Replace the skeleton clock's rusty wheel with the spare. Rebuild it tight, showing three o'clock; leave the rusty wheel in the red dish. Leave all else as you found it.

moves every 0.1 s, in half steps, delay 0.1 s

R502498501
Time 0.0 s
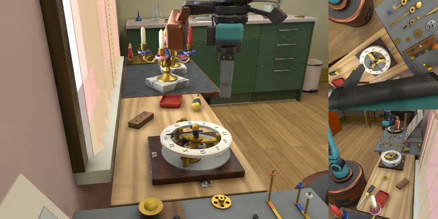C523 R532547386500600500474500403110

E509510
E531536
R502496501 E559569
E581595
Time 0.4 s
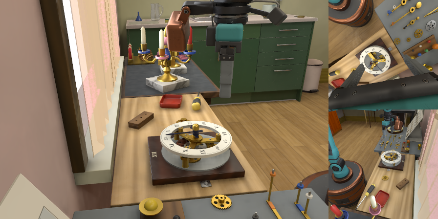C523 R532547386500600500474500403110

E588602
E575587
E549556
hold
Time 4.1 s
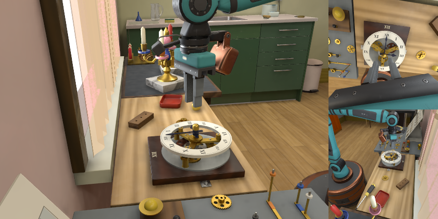C523 R518564407500600500456500590028

R512528508
R503540504
R502544501
R502544501
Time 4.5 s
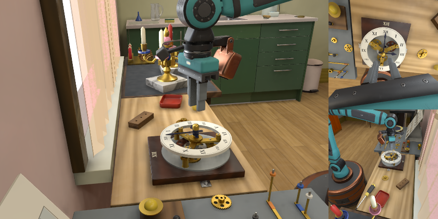C523 R519569408500600500457500590028

R504542502
R504542502
R502540501
R502530501
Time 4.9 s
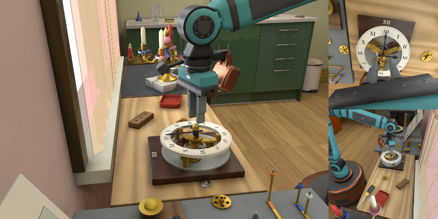C523 R519577408500600500457500590028

R502516501
R504504502
hold
hold
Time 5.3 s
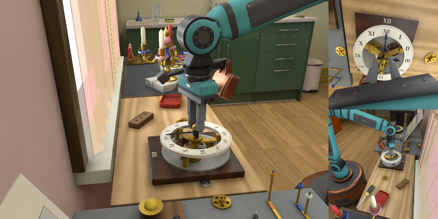C523 R519581408500600500457500590028

hold
R502496501500500500472
hold
hold
hold
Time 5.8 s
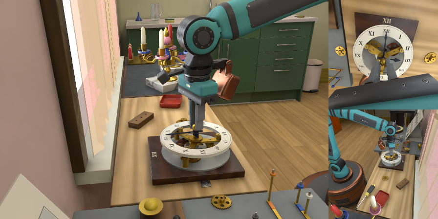C523 R519581408500600500457500590017

hold
hold
R502498501499456502500
R502498501499412502500
R502498501500380500500
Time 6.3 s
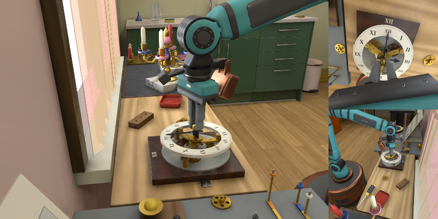C523 R519581408500600500438500578017

R502498501500372500500
R503498500500372500500
R502498499500372500500
R504498499500372500500
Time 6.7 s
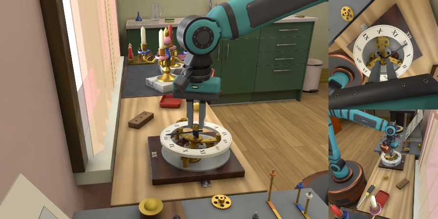C523 R519581408500600500401500511017

R504498500500372500500
R504498498500372500500
R504498499500372500500
R504498500498372499500
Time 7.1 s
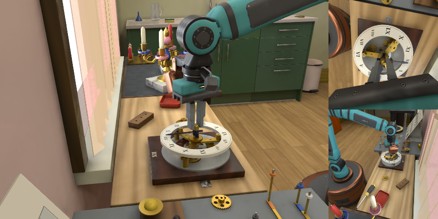C523 R519581408500600501417500444017

R506498499498372499500
R506498501499372498500
R507498501500372500500
R506498500499372498500
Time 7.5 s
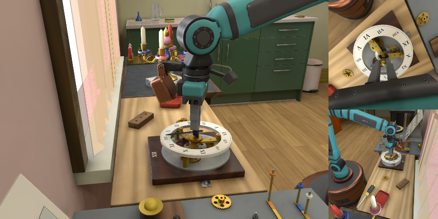C523 R519581408499600500492500400017

R508498501500372498500
R508498503500372498500
R508498502501372498500
R507498504501372498500
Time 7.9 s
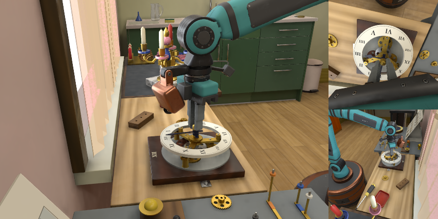C523 R519581407499600500566500424017

R507498504501372498500
R505498504502372499500
R506498504502372499500
R505498505502372499500
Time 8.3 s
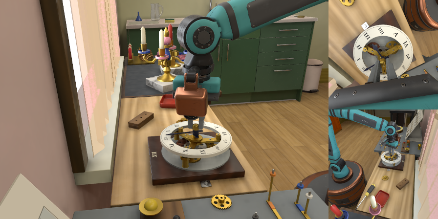C523 R519581407500600499600500494017

R504498506502372500500
R503498505502372500500
R502498505502372501500
R502498504502372501500
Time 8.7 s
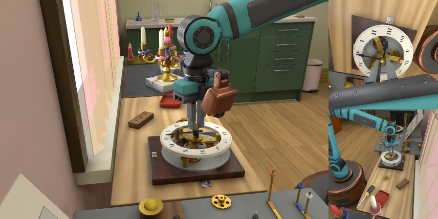C523 R519581407500600499580500560017

R502496504501378501500
R502496503501416502500
R502498504501458502500
hold
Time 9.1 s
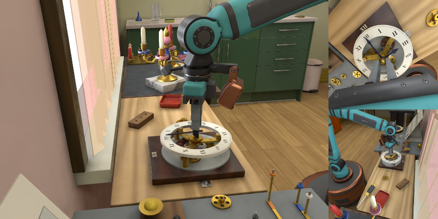C523 R519581407500600499527500596017

hold
hold
R501498504502502500511
hold
hold
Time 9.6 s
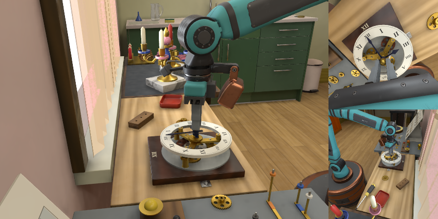C523 R519581408500600500525500597028

hold
hold
hold
R502496501498544501500
R502496501498588501500
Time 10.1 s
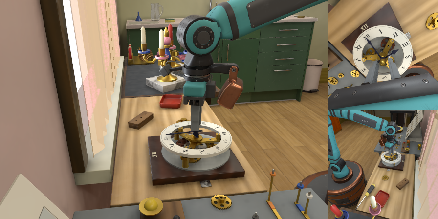C523 R519581408500600500526500596028

R503496501500620500500
R503498501500626500500
R503498500500628500500
R502498501500628500500
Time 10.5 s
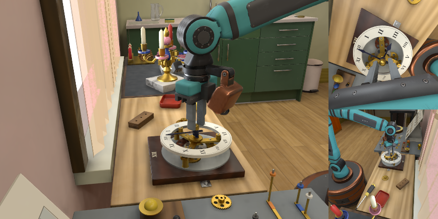C523 R519581408500600500577500564028

R502496501500628500500
R502496501499628502500
R502496500500628502500
R502496502500628502500
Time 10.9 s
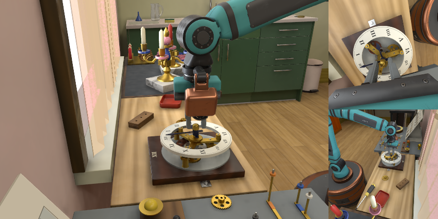C523 R519581408500600500598500479028

R503498501500628500500
R503498501500628500500
R503498500500628500500
R502498501500628500500
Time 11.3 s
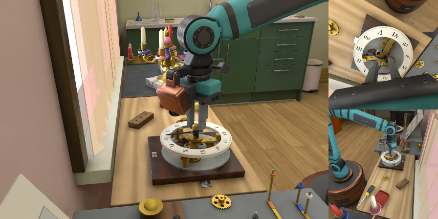C523 R519581408500600500554500416028

R502498501500628500500
R501496502500628500500
R502496502500628502500
R502496502500628502500
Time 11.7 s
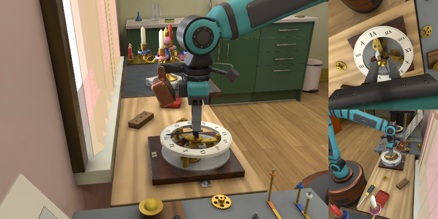C523 R519581408500600500487500401028

R503498501500628500500
R503498501500628500500
R503498500500628500500
R503496500500628500500
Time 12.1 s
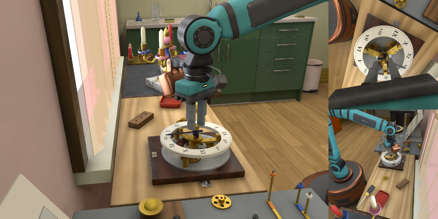C523 R519581408500600500420500440028

R502496501500628500500
R501498502500628498500
R502498502500628498500
R502498502500628500500
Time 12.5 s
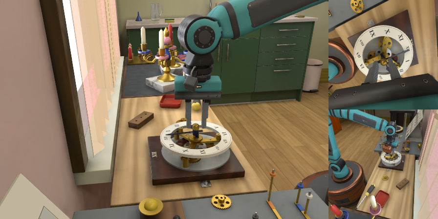C523 R519581408500600500403500526028

R502496499500628500500
R503496501500620500500
R501498501500584500500
hold
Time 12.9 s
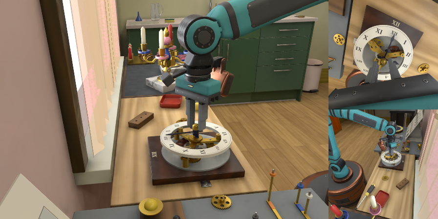C523 R519581408500600500448500586028

R502498501
hold
hold
R502496501500500500472
hold
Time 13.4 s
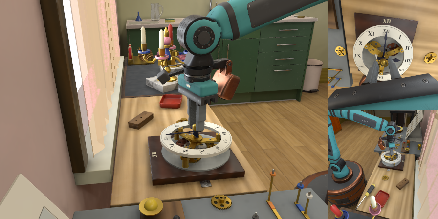C523 R519581408500600500457500590028

hold
hold
hold
hold
R502498501499456502500
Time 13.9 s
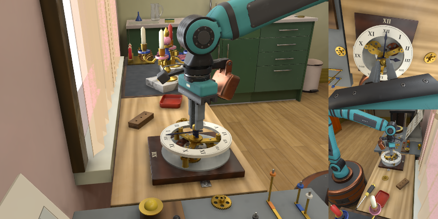C523 R519581408500600500457500590017

R502498501499410502500
R502498501500378500500
R502498501500374500500
R503498500500372500500
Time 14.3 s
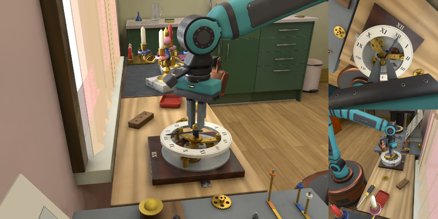C523 R519581408500600500412500548017

R503498501500372500500
R504498499500372500500
R504498500500372500500
R504498500500372500500
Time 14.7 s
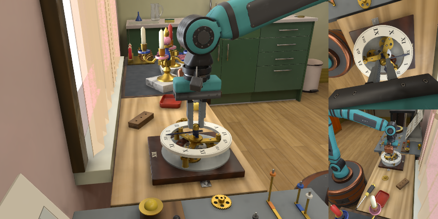C523 R519581408500600500404500471017

R504498499500372500500
R504498500500372500500
R504498501500372500500
R506498501499372498500
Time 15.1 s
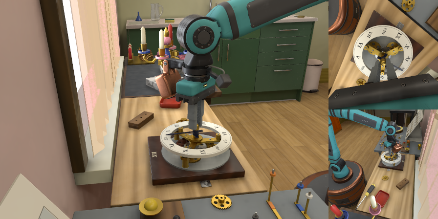C523 R519581408499600500454500411017

R505498502499372498500
R506498500500372500500
R506498502500372500500
R506498501500372498500
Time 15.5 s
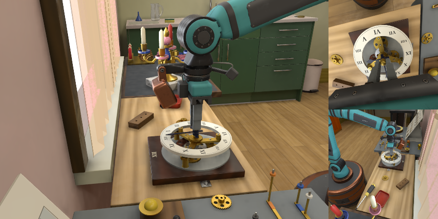C523 R519581407499600500522500402017

R506498502501372498500
R505498503501372498500
R506498502501372498500
R505498504502372499500
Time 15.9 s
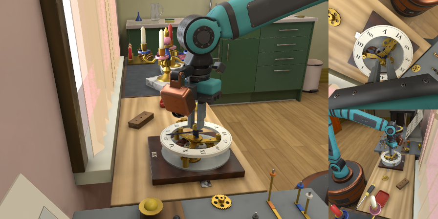C523 R519581407499600500585500448017

R504498503502372499500
R505498503500372500500
R504498504500372500500
R504498503500372500500
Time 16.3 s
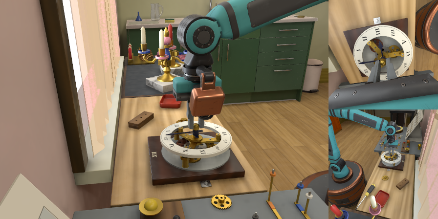C523 R519581407500600499597500525017

R503498503502372501500
R502498504502372501500
R503498503501380501500
R502498503500416500500
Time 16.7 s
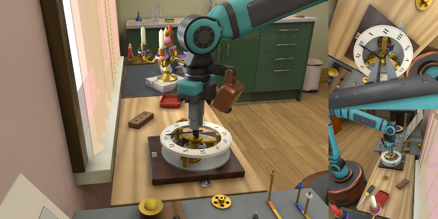C523 R519581407500600500550500586017

hold
hold
hold
hold
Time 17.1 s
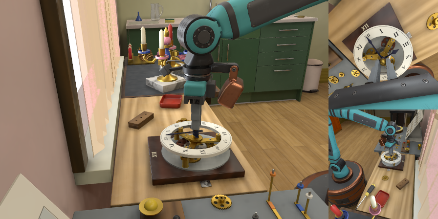C523 R519581407500600500525500597017

R500498502500500500511
hold
hold
hold
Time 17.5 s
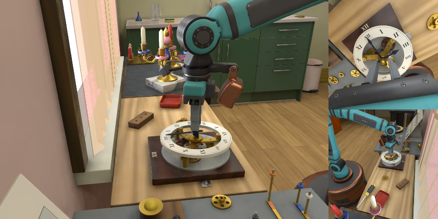C523 R519581408500600500525500597028

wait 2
R502496501500546500500
R502496501500590500500
R503498501500620500500
R503498501500626500500
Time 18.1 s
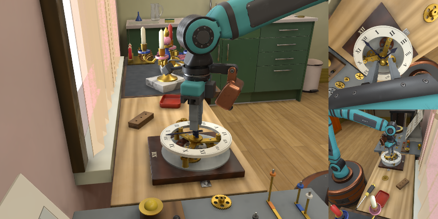C523 R519581408500600500547500588028

R503498500500628500500
R502496501500628500500
R502496501500628500500
R502498501500628500500
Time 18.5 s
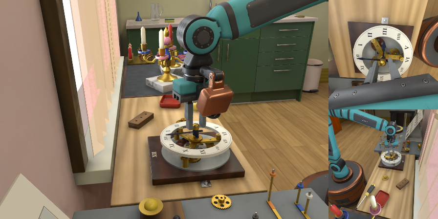C523 R519581408500600500598500519028

R504498500500628502500
R502498502500628502500
R503496501500628500500
R501496502500628500500
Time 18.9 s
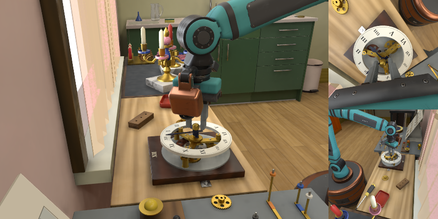C523 R519581408500600500582500443028

R501498502500628500500
R503496502500628500500
R504496502500628500500
R502496501500628500500
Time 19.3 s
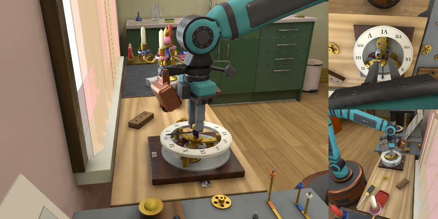C523 R519581408501600500517500401028

R502498500500628502500
R502498500500628502500
R503498501500628500500
R503498501502628499500
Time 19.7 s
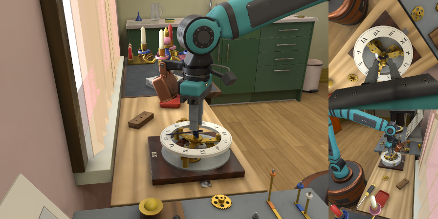C523 R519581408499600500441499419028

R501498501501628499500
R502496501500628500500
R502496501500628500500
R502496500500628500500
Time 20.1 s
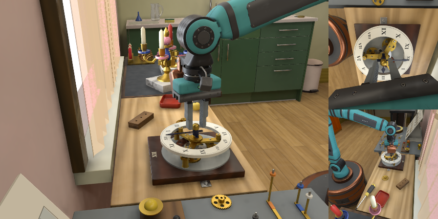C523 R519581408500600500401500486028

R502498500500628500500
R502498502500628500500
R503498501500628500500
R501498502500620500500
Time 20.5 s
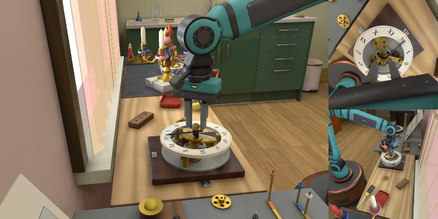C523 R519581408500600500421500561028

R501498501500584500500
hold
hold
hold
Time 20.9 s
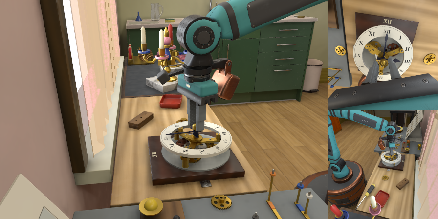C523 R519581408500600500457500590028

hold
R502496501500500500472
hold
hold
hold
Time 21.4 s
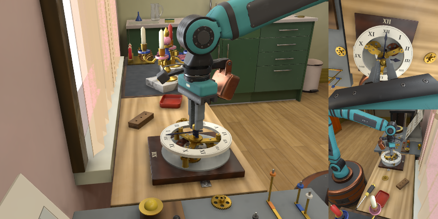C523 R519581408500600500457500590017

hold
hold
R502498501498456499500
R502496501498410499500
R502496501499378502500
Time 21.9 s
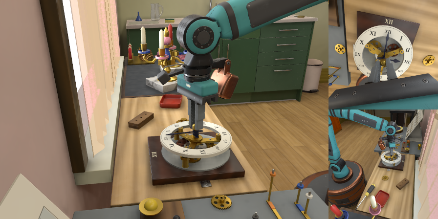C523 R519581408500600500437500578017

R502496501499374502500
R503496500498374501500
R503496501500372500500
R503496501500372500500
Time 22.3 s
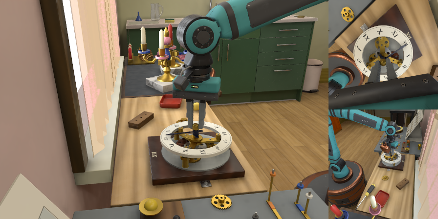C523 R519581408500600500401500510017

R504498502500372500500
R504496500500372500500
R504496501500372500500
R504496500500372500500
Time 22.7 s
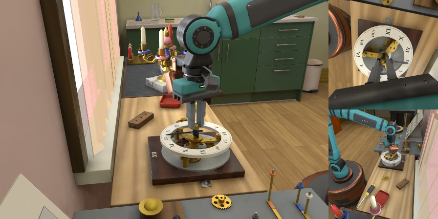C523 R519581408500600500423500436017

R504496501500372500500
R504496502500372500500
R503496501500372500500
R504496501500372500500
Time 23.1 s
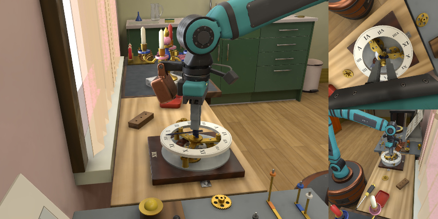C523 R519581408500600500492500400017

R504496502500372500500
R504498500500372500500
R504498501500372500500
R503498502500372500500
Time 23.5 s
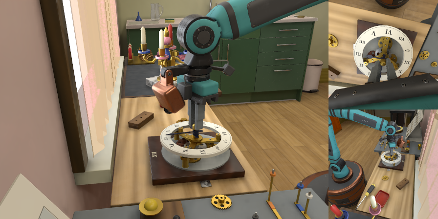C523 R519581407500600500566500425017

R504496501500372500500
R504498502500372500500
R504498503500372500500
R502498501500372500500
